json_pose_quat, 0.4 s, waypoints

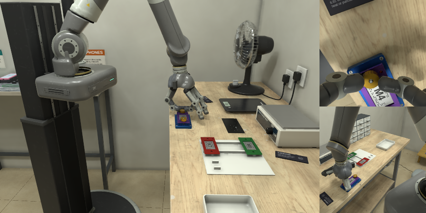R 449 205 35, 11 -1 -99, 98 -13 11, 18, tips 0 -24 158, 30 95 177, 0 17 158, -30 95 176. Camera 705 -758 459, -33 87 -38, 94 35 -1
{"arm": {"position": [0.449, 0.205, 0.035], "rotation": [0.041, 0.752, 0.657, 0.038], "gripper": 0.018, "thumb": [0.000, -0.024, 0.158], "index": [0.030, 0.095, 0.177], "middle": [0.000, 0.017, 0.158], "ring": [-0.030, 0.095, 0.176]}}

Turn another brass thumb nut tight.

{"arm": {"position": [0.449, 0.204, 0.033], "rotation": [0.038, 0.755, 0.654, 0.033], "gripper": 0.020, "thumb": [0.000, -0.026, 0.159], "middle": [0.000, 0.018, 0.158]}}
